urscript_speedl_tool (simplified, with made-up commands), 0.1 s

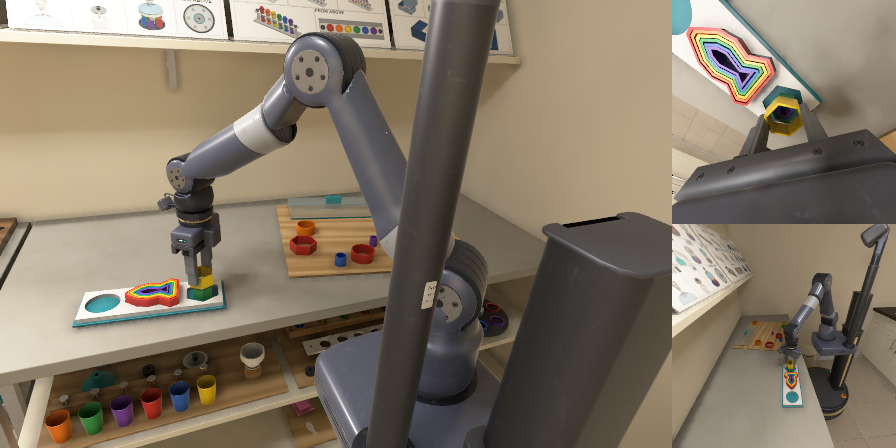R -253 494 742, 0 100 0, 22 0 98, 45. Base. Camera 558, 3 44 90, 100 -7 0

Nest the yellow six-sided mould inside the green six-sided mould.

speedl(in_tool([-0.002, 0.000, 0.015, -0.06, 0.06, -0.09]), a=5)
rq_move(174)
set_base([0.000, 0.000, 0.00])
